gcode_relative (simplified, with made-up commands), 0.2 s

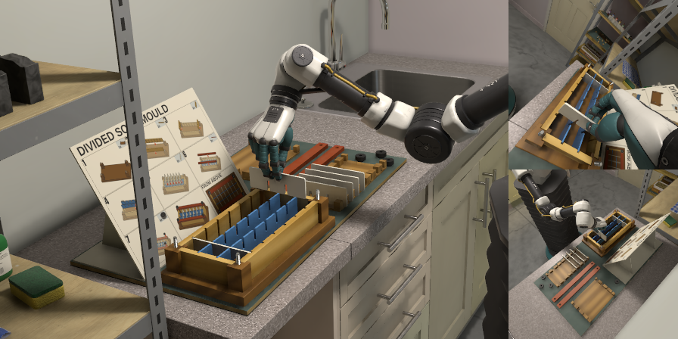R 551 -291 148, 2 3 -100, 40 92 4, 0, tips 15 41 124, 23 55 125, 6 54 125, -10 43 56, -22 42 51. Base. Camera 328 1241 815, 16 -91 -39, -99 -15 -6

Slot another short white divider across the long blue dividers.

G91 G1 X-0.2 Y0.6 Z-8.0 A0.0 B0.0 C0.0 S0.2
